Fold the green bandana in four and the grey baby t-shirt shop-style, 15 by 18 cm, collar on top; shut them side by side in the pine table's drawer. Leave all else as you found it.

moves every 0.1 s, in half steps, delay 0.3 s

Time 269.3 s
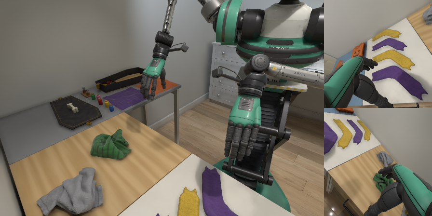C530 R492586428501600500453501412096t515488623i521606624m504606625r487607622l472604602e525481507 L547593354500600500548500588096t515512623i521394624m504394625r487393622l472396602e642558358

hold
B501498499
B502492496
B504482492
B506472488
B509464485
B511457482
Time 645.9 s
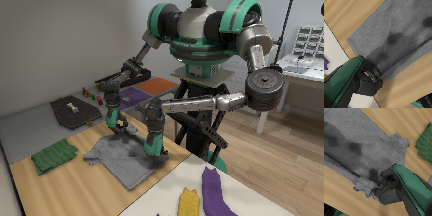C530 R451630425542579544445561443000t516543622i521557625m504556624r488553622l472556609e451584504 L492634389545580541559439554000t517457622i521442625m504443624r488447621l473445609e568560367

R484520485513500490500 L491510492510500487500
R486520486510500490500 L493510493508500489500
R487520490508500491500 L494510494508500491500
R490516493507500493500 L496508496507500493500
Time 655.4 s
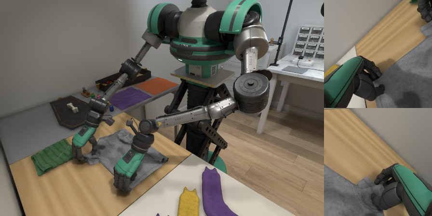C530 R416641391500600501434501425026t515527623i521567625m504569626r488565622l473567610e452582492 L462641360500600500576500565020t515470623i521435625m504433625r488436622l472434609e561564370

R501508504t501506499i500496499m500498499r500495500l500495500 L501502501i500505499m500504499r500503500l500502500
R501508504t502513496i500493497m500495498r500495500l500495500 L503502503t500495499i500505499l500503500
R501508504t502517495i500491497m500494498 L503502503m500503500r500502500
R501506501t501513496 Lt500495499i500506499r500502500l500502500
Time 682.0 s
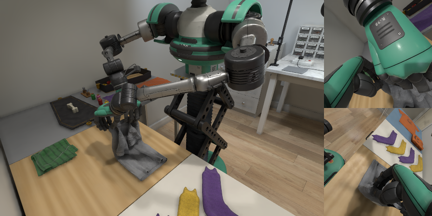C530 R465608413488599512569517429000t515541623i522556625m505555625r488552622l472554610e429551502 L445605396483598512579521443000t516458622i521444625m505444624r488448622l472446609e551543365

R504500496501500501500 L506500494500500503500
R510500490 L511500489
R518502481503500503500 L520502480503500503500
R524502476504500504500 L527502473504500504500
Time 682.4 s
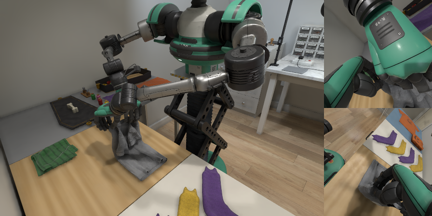C530 R465608413488599512569517429000t515541623i522556625m505555625r488552622l472554610e429551502 L445605396483598512579521443000t516458622i521444625m505444624r488448622l472446609e551543365

R528504472507500507500 L532506467504500507500
R531506469507500507500 L535506464506500508500
R531510469507500507500 L537510466507500507500
R529510470506500506500 L537510466507500507500
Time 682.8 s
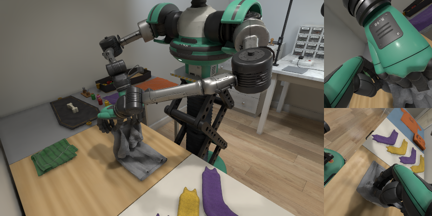C530 R468608409486598515568521430000t515541623i522556625m505555625r488552622l472554610e430551497 L449606392480597514579524443000t516458622i521443625m505444624r488448622l472446609e555544364

R528510472506500506500e517496452 L532510467506500508500
R528512472506500508500 L531512469506500508500
R528514472506500508500 L529514470504500507500
R528516474506500506500 L529516470504500507500
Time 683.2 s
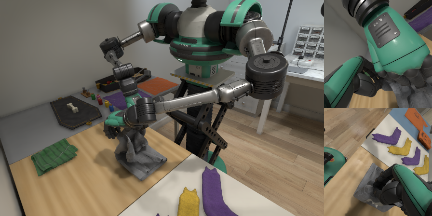C530 R474610403481596520567527431000t515541623i522556625m505555625r488552622l472554610e433552487 L456608385475595518577531445000t516458622i521443625m505444624r488448622l472446609e564548363

R525520474506500506500 L528520472506500506500
R525524474506500506500 L530526473506500506500
R525524474506500506500 L527528473506500506500
R525526477506500506500 L528530474504500507500
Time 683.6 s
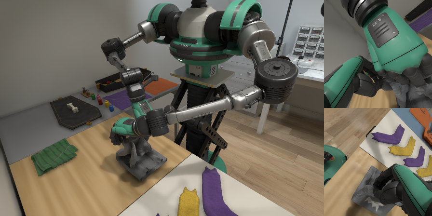C530 R480613398477594524566534433000t515541623i522556625m505555625r488552622l472554610e438552477 L461610379470593521575537446000t516458622i521443625m505444624r488448622l472446609e571552364

R524528479506500506500 L525530474504500507500
R521528479504500507500 L525532477504500507500
R520524480504500507500 L520528480504500507500
R518524481506500506500 L518528481506500506500
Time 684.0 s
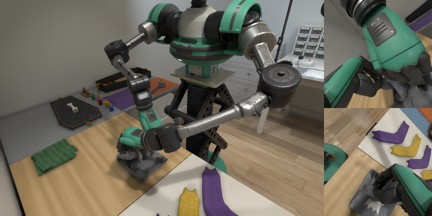C530 R484618393473592529564539434000t515541623i522556625m505555625r488552622l472554610e444553469 L467616374466591525574542447000t516458622i521443625m505444624r488448622l472446609e575557365

R515522484504500504500 L517526483504500504500
R515522484503500503500 L517526483504500504500
R514520486501498504500 L515524484501500504500
R515520487504498504500 L514524486501500504500
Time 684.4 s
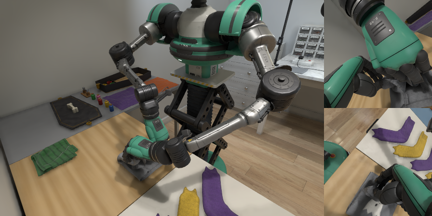C530 R488624389469589532562545436000t515541623i522556625m505555625r488552622l472554610e450555463 L471622369462588528572547449000t516458622i521443625m505444624r488448622l472446609e577561367

R514520489504500504500 L514522486503500506500
R514520489504500504500 L515524487504500504500
R511518489501500504500 L514522489504500504500
R510518490503500503500 L511522489503500503500
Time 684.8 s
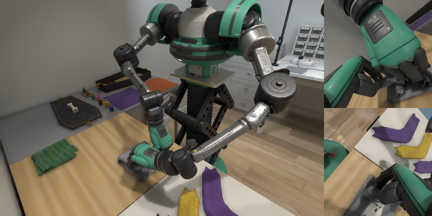C530 R491628386467588534562548437000t515541623i522556625m505555625r488552622l472554610e456556458 L474627366459586529570550450000t516458622i521443625m505444624r488448622l472446609e577564369

R508516491503500503500 L508520491501500504500
R507514493503500503500e525514491 L506516494501500504500
R504510496501500504500 L506512494
R503508497 L504508496501500501500
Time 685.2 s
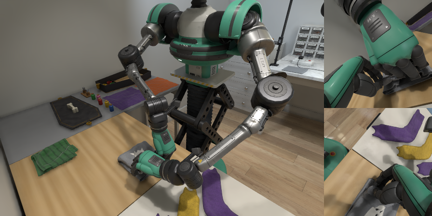C530 R493632384465586537560551439000t515541623i522556625m505555625r488552622l472554610e462557455 L476631364456584532568554451000t516458622i521443625m505444624r488448622l472446609e576567370

R501504499 L501504499
hold
hold
hold
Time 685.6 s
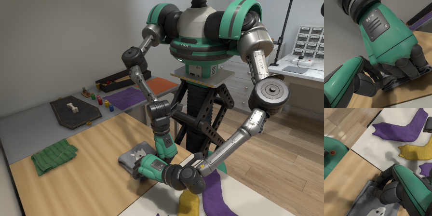C530 R494634383463585538559553439000t515541623i522556625m505555625r488552622l472554610e466559453 L477634363455583532567556452000t516458622i521443625m505444624r488448622l472446609e575569372

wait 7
L500500500
R501500499503500500500 L501502499501500501500
R503502497 L503502497
R506504497501500501500 L506504497503500503500
R506504497 L506504494503500503500
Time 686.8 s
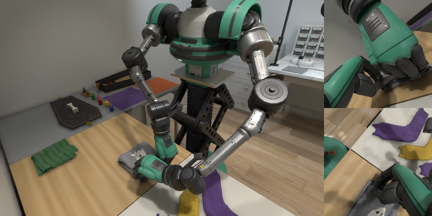C530 R494634383463585538559553439000t515541623i522556625m505555625r488552622l472554610e466559453 L477634363455583532567556452000t516458622i521443625m505444624r488448622l472446609e575569372

R506504497501500501500 L506506494501500504500
R506504494501500501500 L506504494501500504500
R506504494501500501500 L506506497504500504500
R506504494501500501500 L506506497
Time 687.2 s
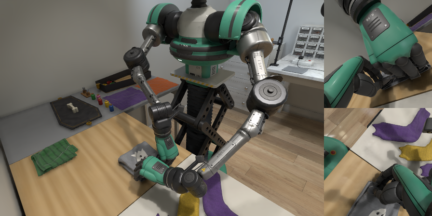C530 R495635382462584539559554440000t515541623i522556625m505555625r488552622l472554610e468559452 L478635362453582534566558452000t516458622i521443625m505444624r488448622l472446609e574570372

R506502497501500501500 L504504496503500503500
R503502497 L504502496
hold
hold
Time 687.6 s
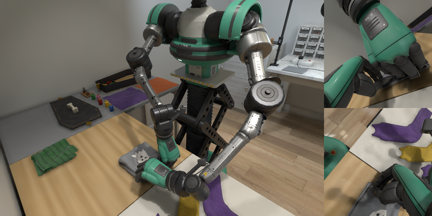C530 R496636381462583540558555440000t515541623i522556625m505555625r488552622l472554610e471559451 L479636361451580536565560454000t516458622i521443625m505444624r488448622l472446609e573571373

L501500499
hold
L500500500
hold
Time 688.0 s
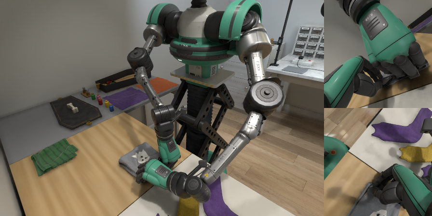C530 R496636381461583540558556441000t515541623i522556625m505555625r488552622l472554610e472559450 L479636361450579536564561454000t516458622i521443625m505444624r488448622l472446609e572571373

hold
Li500508498
Rt501508497i499495498m500499499r500502500l500502500 Lt501494498i500506498m500501499r500498500l500498500
Rt500499500i499500500m500502500r500506500l500506500 Lt500503501i500501500m500498500r500494500l500494500
Rt500493502i499504501m499505501r500508500l500507500 Lt499508502i500497500m499496501r500492500
Rt500492502i500504501r500507500l500506500 Lt499509502i500496500m499496501l500494500
Rt500492501i500504500 Ll500496500
Rt500497500i500501500m500501500 Lm500499500
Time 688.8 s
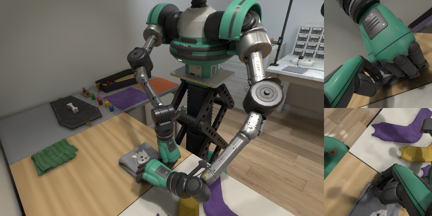C530 R496636381461583540558555440000t515541623i521556625m505556625r488554622l472556610e472559450 L479636361450579536564561454000t516459622i521444625m504443624r488446622l472444609e572571373

Lt500501500r500499500
Rt500498500i500502500m500503500r500503500l500503500 Lt500502500i500497500m500497500r500496500l500497500
Ri500503500l500504500 L500498500
Lt500502500
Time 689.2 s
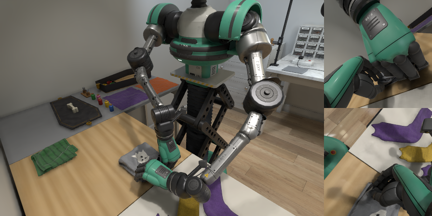C530 R496636381461583540558556440013t515533624i521560625m504560625r487561622l472562610e472559450 L479636361450579536564561454013t515467624i521440625m504440625r488440622l472437609e572571373

hold
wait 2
R503498500 L501498499
R503498497 L503500497
R506500494 L504500496
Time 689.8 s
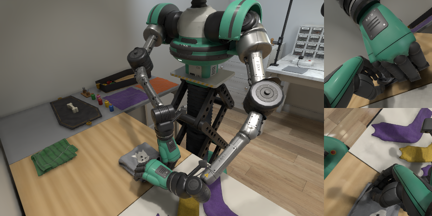C530 R496636381461583540558556440017t515531624i521563626m504563625r487564622l472566610e472559450 L479636361450579536564561454018t515470624i521437625m504437625r488436622l472435609e572571373

R507500493 L506500494
R510500493 L508500491
R510500490 L511500489
R511500489 L513500490
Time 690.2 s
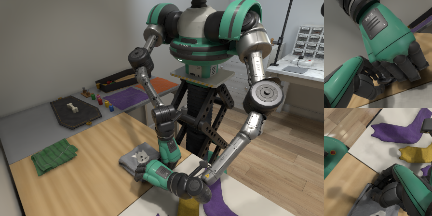C530 R497636380461583540558556441017t515531624i521563626m504563625r487564622l472566610e474559449 L480636360450579536564561454018t515470624i521437625m504437625r488436622l472435609e572571373

R511500489 L513498487
R515494487496500496500 L514494486497500497500
R515488484493500493500 L514490486496500496500
R514482486490500490500 L515484487496500493500
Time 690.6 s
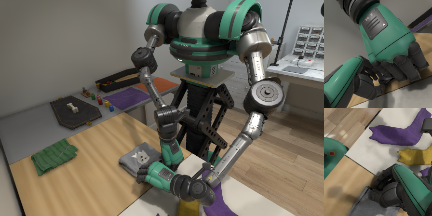C530 R499636378461583540558555441017t515531624i521563626m504563625r487564622l472566610e478559448 L482636358450579536564561454018t515470624i521437625m504437625r488436622l472435609e573571373

R511480489489500492500t500499500i500501500m500501500r500501500 L514482486496500493500t500501500i500499500m500499500r500499500l500499500
R504476496487504490500 L514478483494496492500
R499474501484508487500 L513478484493492490500
R494472509483512486500t500499500 L511474486494488489500
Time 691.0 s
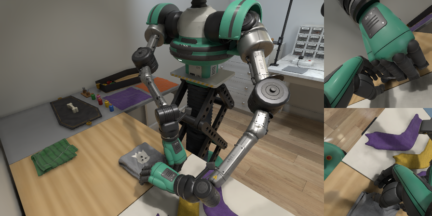C530 R502634375466587536561549438018t515531624i521563626m504563625r487564622l472566610e478558448 L485634355453582534566558453018t515470624i521437625m504437625r488436622l472435609e575569372

R496470516483512486500 L511472486494488489500
R493468521483512486500 L511470486493488490500
R492466526483512486500 L511470486493488490500
R490466527486512486500e441502549 L510470487494488492500
